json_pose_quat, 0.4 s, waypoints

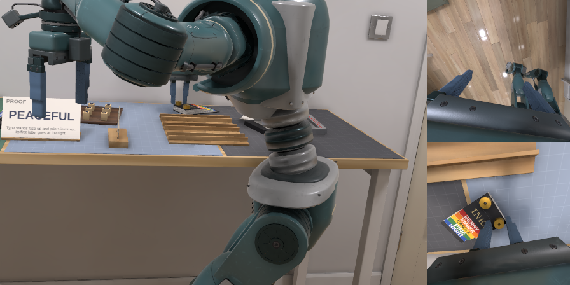R 447 -562 857, -1 0 -100, 78 62 -1, 30. L 276 366 1044, 0 0 -100, 0 -100 0, 110. Base. Camera -255 1132 1264, 30 -91 -29, -94 -34 8
{"right": {"position": [0.447, -0.562, 0.857], "rotation": [0.003, -0.433, -0.901, 0.002], "gripper": 0.030}, "left": {"position": [0.276, 0.366, 1.044], "rotation": [0.000, 1.000, 0.000, 0.000], "gripper": 0.110}, "base": [0.000, 0.000, 0.000]}

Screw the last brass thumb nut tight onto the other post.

{"right": {"rotation": [0.003, -0.189, -0.982, -0.001], "gripper": 0.000}}
